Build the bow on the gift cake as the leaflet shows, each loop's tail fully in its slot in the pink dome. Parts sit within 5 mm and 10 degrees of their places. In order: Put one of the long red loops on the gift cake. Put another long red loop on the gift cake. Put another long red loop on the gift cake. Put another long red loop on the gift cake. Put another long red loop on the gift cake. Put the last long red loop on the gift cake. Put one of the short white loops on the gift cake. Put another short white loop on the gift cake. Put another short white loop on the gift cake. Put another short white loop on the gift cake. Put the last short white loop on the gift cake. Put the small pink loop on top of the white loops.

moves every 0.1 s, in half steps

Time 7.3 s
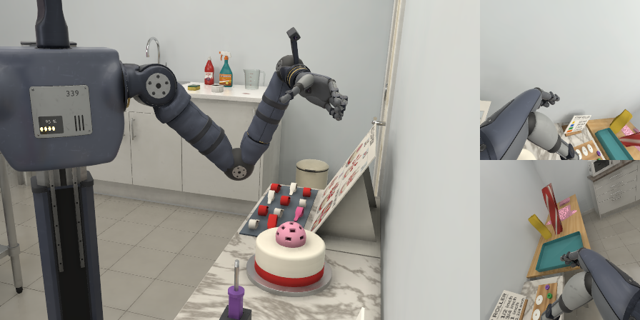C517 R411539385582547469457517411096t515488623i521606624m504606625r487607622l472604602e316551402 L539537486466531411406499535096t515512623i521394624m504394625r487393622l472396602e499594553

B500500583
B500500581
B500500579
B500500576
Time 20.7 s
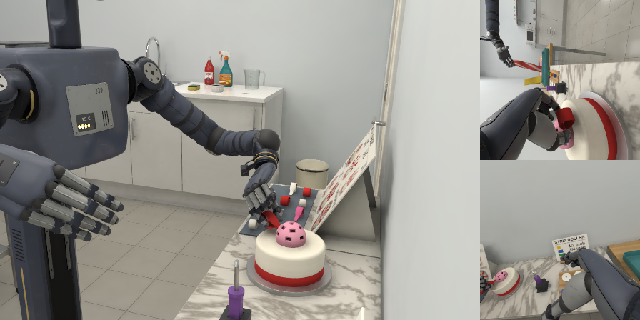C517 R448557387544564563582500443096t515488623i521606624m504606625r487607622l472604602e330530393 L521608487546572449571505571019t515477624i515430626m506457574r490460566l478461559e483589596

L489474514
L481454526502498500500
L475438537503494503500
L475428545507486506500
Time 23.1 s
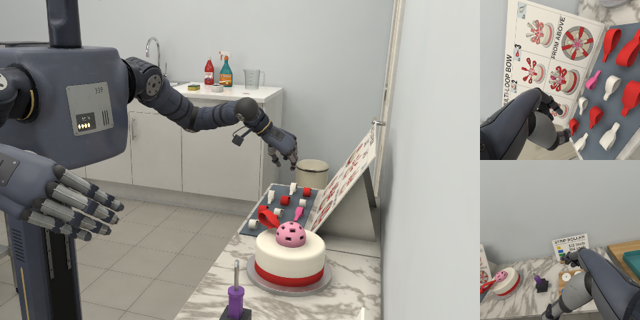C517 R448557387544564563582500443096t515488623i521606624m504606625r487607622l472604602e330529393 L538604575522584550412495547017t515476624i516430626m506457574r490460566l478461559e459579625

L515582524503468488500
L510580517502482492500
L506572510
L501556504
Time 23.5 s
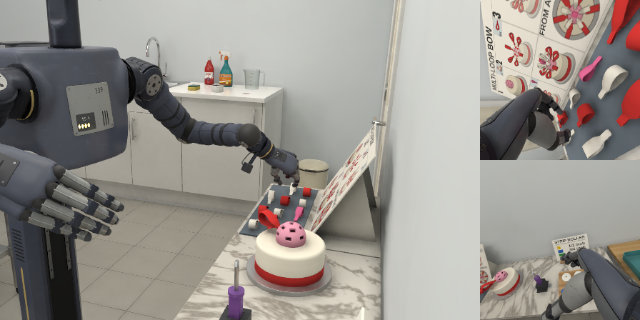C517 R448557387544564563582500443096t515488623i521606624m504606625r487607622l472604602e330529393 L540618580518582554405500532017t515476624i516430626m506457574r490460566l478461559e455587621

L500534502
hold
L500504500
hold
Lt500501500
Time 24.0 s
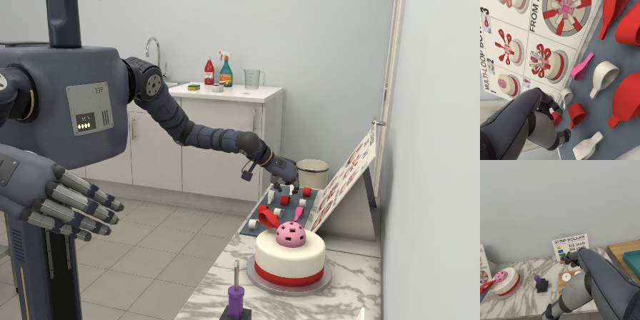C517 R448557387544564563582500443096t515488623i521606624m504606625r487607622l472604602e330529393 L540624580518582554405500532017t515476624i516430626m506457574r490460566l478461559e453589620

L500512500
L502530499500502500500
L502536499
L502530499
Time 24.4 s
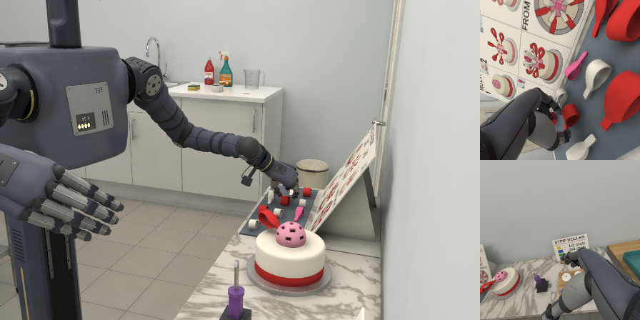C517 R448557387544564563582500443096t515488623i521606624m504606625r487607622l472604602e330529393 L541629580519582554406500533018t515477624i516430626m506457574r490460566l478461559e452590619

L500518500
hold
hold
hold
Lt500495500i500506500
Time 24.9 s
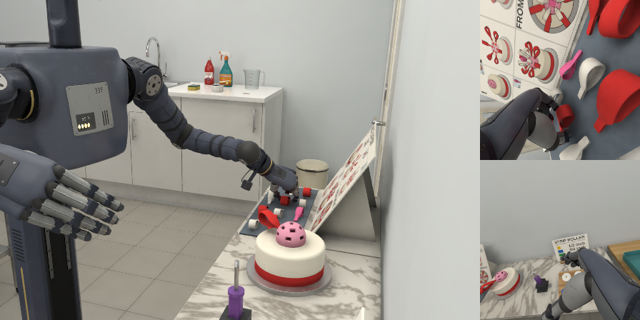C517 R448557387544564563582500443096t515488623i521606624m504606625r487607622l472604602e330529393 L541632580519582554406500533018t515477624i516430626m506457574r490460566l478461559e452591619

hold
Lt500495500i500506500
Lt500496500i500507500
Lt500496500i500506500
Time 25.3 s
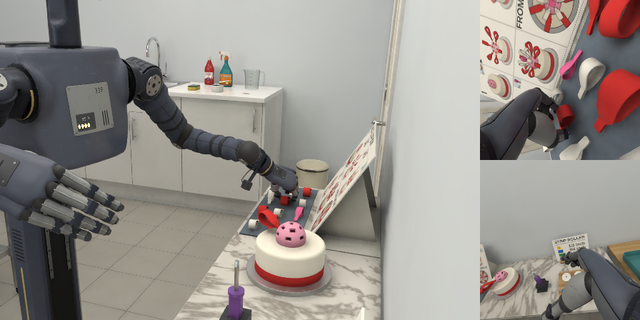C517 R448557387544564563582500443096t515488623i521606624m504606625r487607622l472604602e330529393 L541632580519582554406500533010t515472624i516437626m506457574r490460566l478461559e452591619

Lt500496500i501507500
Lt499498500i500504499
Lt500497499i501506498m500500499r500500499
L500498500m500500498r500500498l501499498
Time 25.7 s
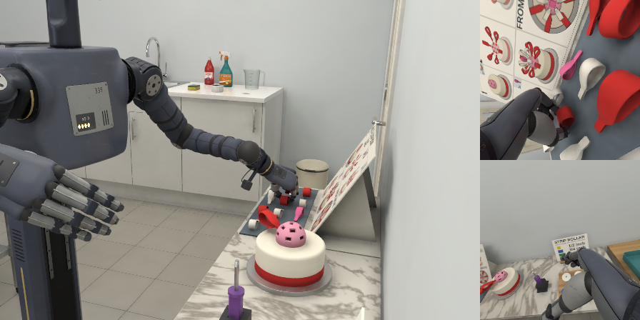C517 R448557387544564563582500443096t515488623i521606624m504606625r487607622l472604602e330529393 L541632580519582554406500533005t515470625i516442626m506457574r490460566l478461559e452591619

L500490500t500495499i501506499m500500497r500500497
L500480500m500500497l501499498
L500468500r500499498l500500498
L500464500
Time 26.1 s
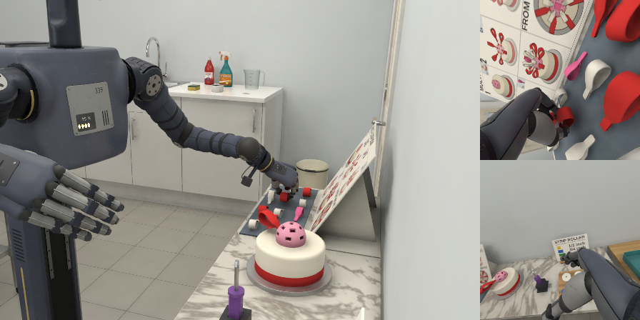C517 R448557387544564563582500443096t515488623i521606624m504606625r487607622l472604602e330529393 L541628580519582554406500533004t515469624i516444626m506457570r490460563l479460557e452590619

L500468500e510484511
L500478500
hold
hold
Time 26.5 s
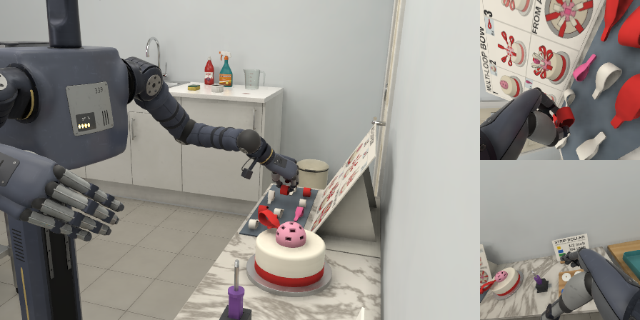C517 R448557387544564563582500443096t515488623i521606624m504606625r487607622l472604602e330529393 L541623580519582554406500533003t515469624i516444626m506457570r490459562l479461556e454587621

hold
L503482495
L508462483
L516450459
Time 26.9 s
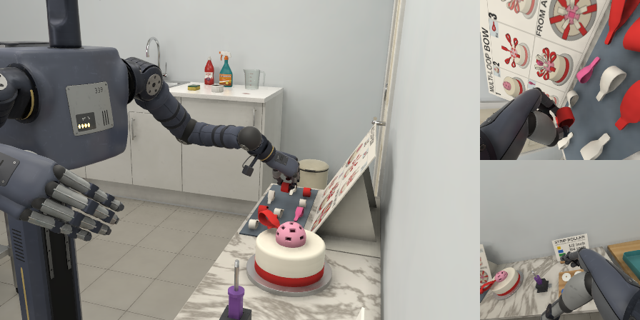C517 R448557387544564563582500443096t515488623i521606624m504606625r487607622l472604602e330529393 L541619578519582554406500533003t515469624i516444626m506457570r490459562l479461556e456587620

L521448435
L524450417
L524454405498498500500
L524460399
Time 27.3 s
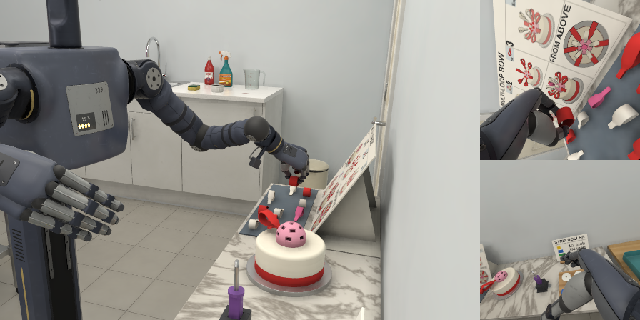C517 R448557387544564563582500443096t515488623i521606624m504606625r487607622l472604602e330529393 L546609562519582554405500532003t515469624i516444626m506457570r490459562l479461556e470591607

L520466396498498500500
L517470395
L513474394498500500500
L511476394498500500500
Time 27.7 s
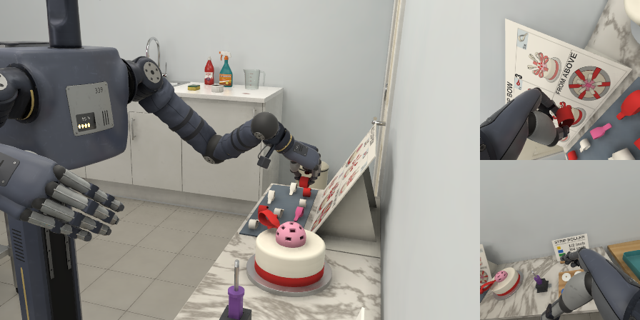C517 R448557387544564563582500443096t515488623i521606624m504606625r487607622l472604602e330529393 L550602539518583553405501531003t515469624i516444626m506457570r490459562l479461556e483594585

L507478393499498498500
L501482391499498498500
L497484390
L495486390498500500500
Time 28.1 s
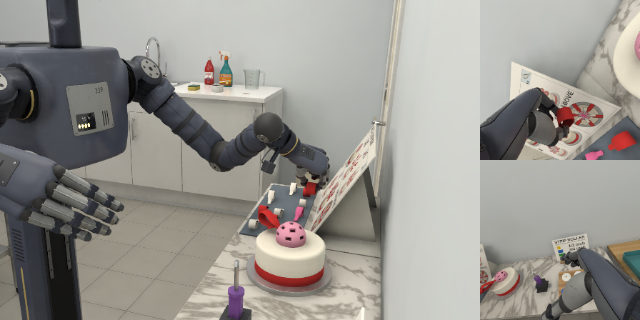C517 R448557387544564563582500443096t515488623i521606624m504606625r487607622l472604602e330529393 L550598516518583553405502530003t515469624i516444626m506457570r490459562l479461556e489593563

L491490391498498500500
L485492392
L480494393497500497500e500478412
L474498393497500497500e496476415
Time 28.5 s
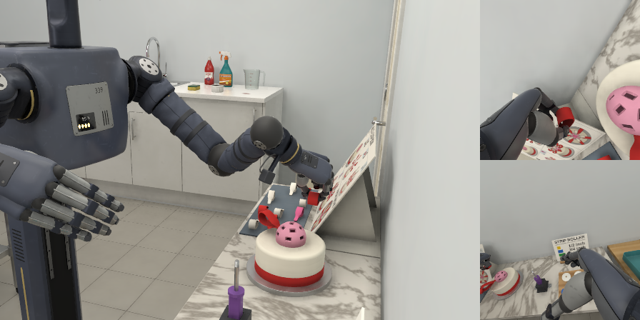C517 R448557387544564563582500443096t515488623i521606624m504606625r487607622l472604602e330529393 L547596492518583552404503529003t515469624i516444626m506457570r490459562l479461556e490589543

L470500394
L465504397498498500500
L458508400
L449512402e482468430
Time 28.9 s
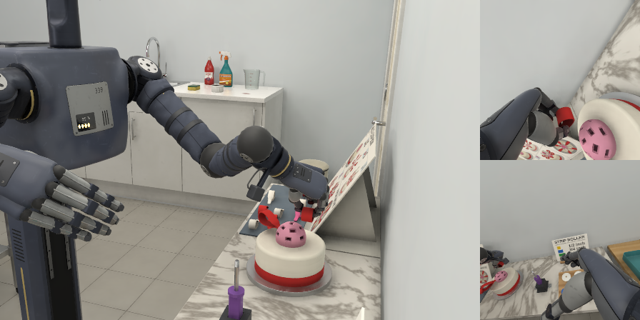C517 R448557387544564563582500443096t515488623i521606624m504606625r487607622l472604602e330529393 L540597470518584552404503528003t515469624i516444626m506457570r490459562l479461556e486584524

L444516409498500500500e493460443
L445526429e494468457
L448534451496498499500e492482473
L465532483e502496499
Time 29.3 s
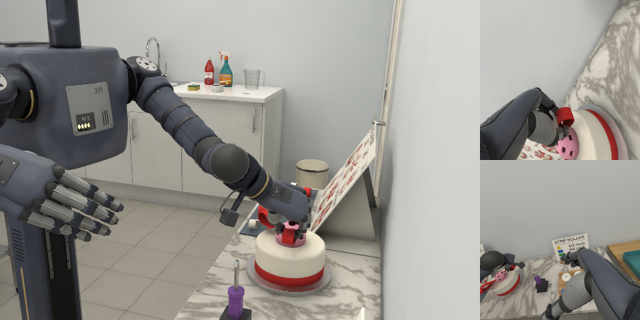C517 R448557387544564563582500443096t515488623i521606624m504606625r487607622l472604602e330529393 L528602454518584551404504527003t515469624i516444626m506457570r490459562l479461556e484577514

L483526510e512504517
L496516516e512504517
hold
hold
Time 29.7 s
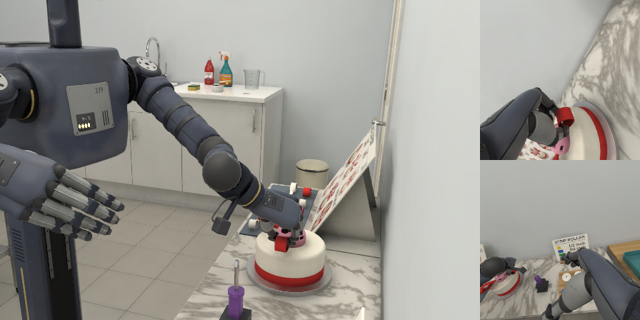C517 R448557387544564563582500443096t515488623i521606624m504606625r487607622l472604602e330529393 L526606456518584550404505527003t515469624i516444626m506457570r490459562l479461556e486578517

L500500500
L500500500502500500500
L501504502504498499500
L505506505506498499500e503490495
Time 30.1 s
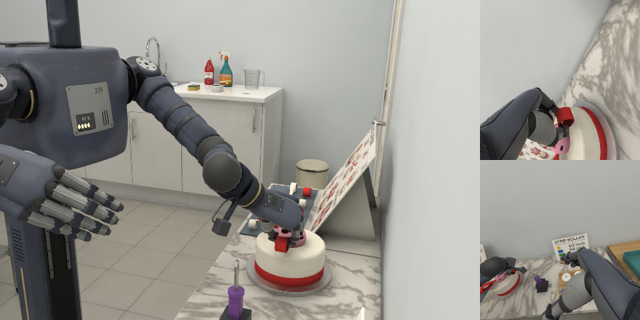C517 R448557387544564563582500443096t515488623i521606624m504606625r487607622l472604602e330529393 L526606456518584552404504526003t515469624i516444626m506457570r490459562l479461556e485578517

L506506510506498499500e510490502
L505504514e512494511
L505504515e511502515
L504504517e508504516
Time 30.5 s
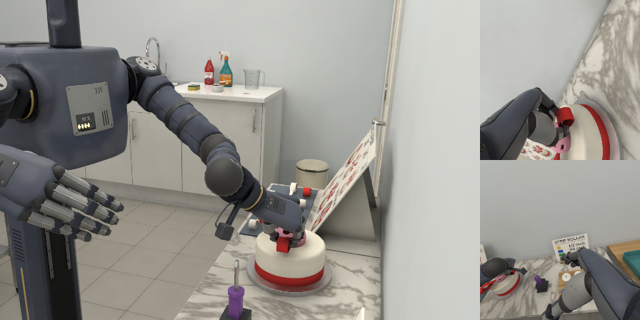C517 R448557387544564563582500443096t515488623i521606624m504606625r487607622l472604602e330529393 L527607458518582554403504526003t515469624i516444626m506457570r490459562l479461556e487577518

L504504517
L505502514
L504502509
hold
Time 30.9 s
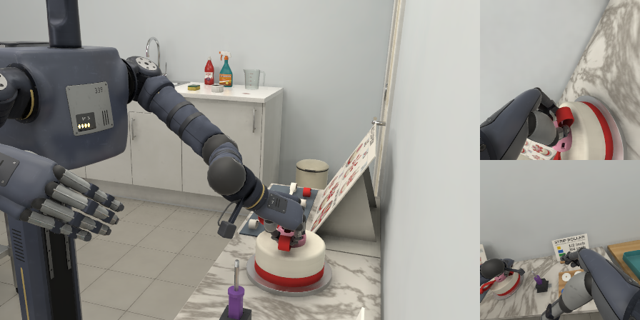C517 R448557387544564563582500443096t515488623i521606624m504606625r487607622l472604602e330529393 L528608461518582554403504526003t515469624i516444626m506457570r490459562l479461556e489578521

hold
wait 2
Lt500497499i500502499m500500499
Lt500501500i500496500m500500501r500501501l500500502
Lt500505500i499488500m500500502r500500502
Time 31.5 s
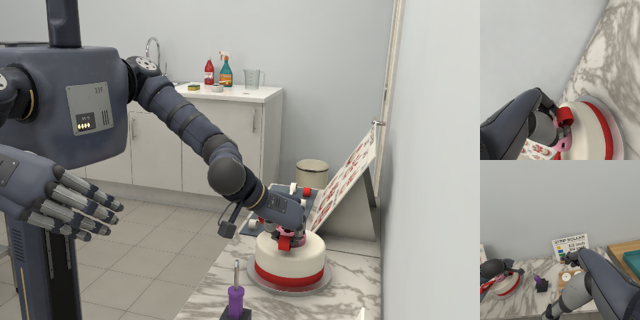C517 R448557387544564563582500443096t515488623i521606624m504606625r487607622l472604602e330529393 L528608461518582554403504526004t515469624i516444625m506457570r490459562l479461556e489578521

Lt500507500i499486500l500500503
Lt500507500i499488500m500500502r500500502
Li499495500m500500502r500500502
Lt500501500m500500502
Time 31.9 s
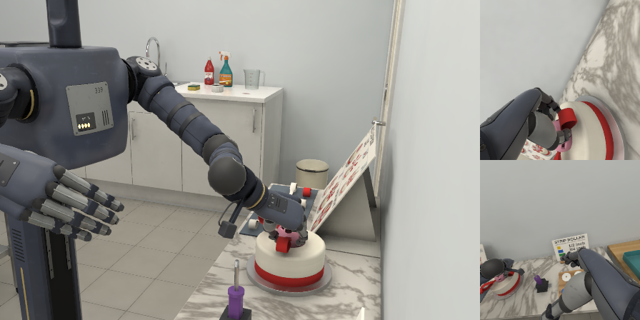C517 R448557387544564563582500443096t515488623i521606624m504606625r487607622l472604602e330529393 L528608461518582554403504525018t515476624i515430625m507457573r490459565l478461559e489578521

Lr500501501
L499490496
L498472489500502502500
L512454495499506506500
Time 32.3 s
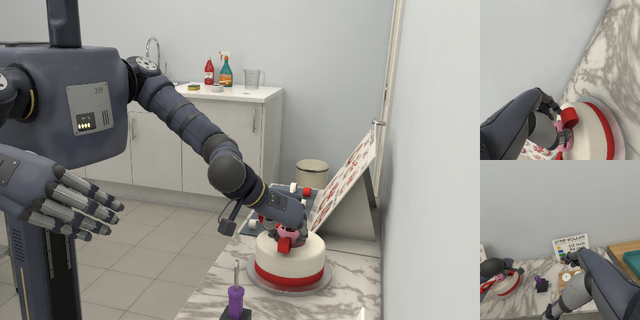C517 R448557387544564563582500443096t515488623i521606624m504606625r487607622l472604602e330529393 L528606460517582554403503526018t515476624i515430626m507457574r490460566l478461559e489576520

L533444516496508507500
L548456548496510509500
L551480580496510507500
L544504601499508506500
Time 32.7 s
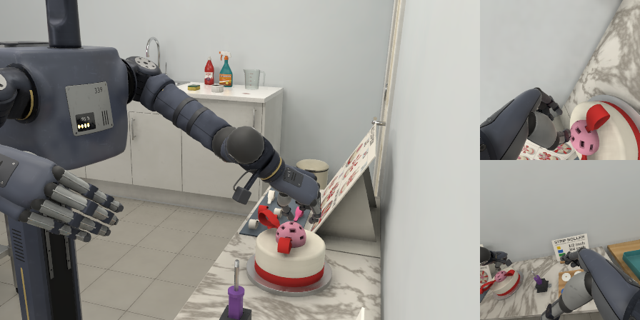C517 R448557387544564563582500443096t515488623i521606624m504606625r487607622l472604602e330529393 L536597469516585551405499533018t515476624i515430626m507457574r490460566l478461559e496574530

L532518608501506504500e526522609
L522528608501504502500
L512534606504502499500
L506536604507500497500
